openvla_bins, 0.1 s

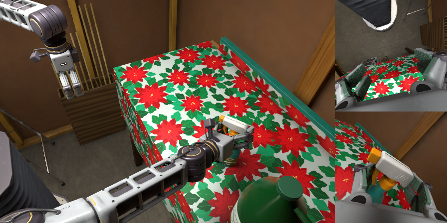R 222 62 803, 69 -32 65, 72 23 -65, 78. L -327 -90 856, -1 66 75, -44 -67 59, 112. Camera 817, 1 -66 -75

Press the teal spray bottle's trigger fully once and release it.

128 128 128 128 127 129 156 128 128 128 128 128 128 255
